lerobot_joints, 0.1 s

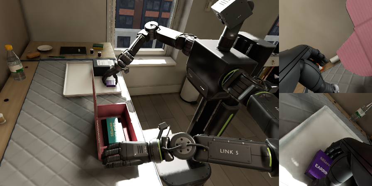R joints 95 64 -119 109 45 -48 72, 534 -296 17, 0 0 -100, 100 -7 0, 56, tips 13 2 104, 18 70 105, 4 71 105, -11 74 102, -23 69 92. L joints 113 74 -123 105 37 -16 76, 610 326 188, 49 -29 -82, -86 0 -51, 53, tips 12 -6 105, 18 -72 105, 3 -72 105, -10 -73 102, -23 -74 92. Torso joints 638. Base. Camera 672 596 644, -29 -74 -60, -95 27 13
{"right_j1.pos": 95.4, "right_j2.pos": 63.8, "right_j3.pos": -118.8, "right_j4.pos": 109.4, "right_j5.pos": 45.3, "right_j6.pos": -47.9, "right_j7.pos": 72.0, "right_grip.pos": 69, "right_thumb_x.pos": 12.9, "right_thumb_y.pos": 2.2, "right_thumb_z.pos": 104.0, "right_index_x.pos": 17.9, "right_index_y.pos": 70.1, "right_index_z.pos": 105.2, "right_middle_x.pos": 3.6, "right_middle_y.pos": 70.8, "right_middle_z.pos": 105.1, "right_ring_x.pos": -10.8, "right_ring_y.pos": 73.8, "right_ring_z.pos": 102.4, "right_little_x.pos": -23.0, "right_little_y.pos": 68.7, "right_little_z.pos": 91.8, "left_j1.pos": 112.8, "left_j2.pos": 74.2, "left_j3.pos": -122.6, "left_j4.pos": 104.7, "left_j5.pos": 36.6, "left_j6.pos": -16.0, "left_j7.pos": 75.9, "left_grip.pos": 66, "left_thumb_x.pos": 12.4, "left_thumb_y.pos": -6.3, "left_thumb_z.pos": 104.6, "left_index_x.pos": 17.7, "left_index_y.pos": -72.5, "left_index_z.pos": 105.3, "left_middle_x.pos": 3.5, "left_middle_y.pos": -72.1, "left_middle_z.pos": 105.3, "left_ring_x.pos": -10.4, "left_ring_y.pos": -72.7, "left_ring_z.pos": 102.2, "left_little_x.pos": -22.7, "left_little_y.pos": -74.2, "left_little_z.pos": 91.6, "t1.pos": 638.1, "forward.pos": 0.0, "left.pos": 0.0, "turn_left.pos": 0.0}

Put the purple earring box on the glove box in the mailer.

{"right_j1.pos": 97.5, "right_j2.pos": 64.7, "right_j3.pos": -118.1, "right_j4.pos": 110.8, "right_j5.pos": 47.9, "right_j6.pos": -49.6, "right_j7.pos": 69.9, "right_grip.pos": 66, "right_thumb_x.pos": 13.0, "right_thumb_y.pos": 5.0, "right_thumb_z.pos": 104.8, "right_index_x.pos": 17.9, "right_index_y.pos": 69.8, "right_index_z.pos": 105.3, "right_middle_x.pos": 3.6, "right_middle_y.pos": 68.8, "right_middle_z.pos": 105.1, "right_ring_x.pos": -10.8, "right_ring_y.pos": 67.3, "right_ring_z.pos": 102.4, "right_little_x.pos": -23.1, "right_little_y.pos": 65.0, "right_little_z.pos": 91.6, "left_j1.pos": 112.8, "left_j2.pos": 74.2, "left_j3.pos": -122.6, "left_j4.pos": 104.7, "left_j5.pos": 36.6, "left_j6.pos": -16.0, "left_j7.pos": 75.9, "left_grip.pos": 66, "left_thumb_x.pos": 12.9, "left_thumb_y.pos": -6.8, "left_thumb_z.pos": 104.7, "left_index_x.pos": 17.7, "left_index_y.pos": -72.6, "left_index_z.pos": 105.3, "left_middle_x.pos": 3.4, "left_middle_y.pos": -72.0, "left_middle_z.pos": 105.3, "left_ring_x.pos": -10.4, "left_ring_y.pos": -72.5, "left_ring_z.pos": 102.2, "left_little_x.pos": -22.7, "left_little_y.pos": -74.2, "left_little_z.pos": 91.7, "t1.pos": 638.1, "forward.pos": 0.1, "left.pos": -0.1, "turn_left.pos": 0.0}
